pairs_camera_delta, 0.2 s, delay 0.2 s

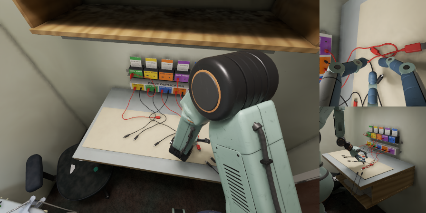R 179 151 738, 39 -4 92, -45 86 23, 26, tips 0 -21 147, 19 11 147, -18 10 146. Base. Head 8 50. Camera 1554, 0 -64 -77

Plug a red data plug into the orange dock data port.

position x=+10 y=+11 z=+15 rotation rx=-0.1 ry=-1.5 rz=-10.4 grip=+1 thumb thumb_x=+0 thumb_y=+0 thumb_z=+0 index index_x=+0 index_y=+0 index_z=+0 middle middle_x=+0 middle_y=+0 middle_z=+0 | base forward=+0 left=+0 turn_left=+0.0
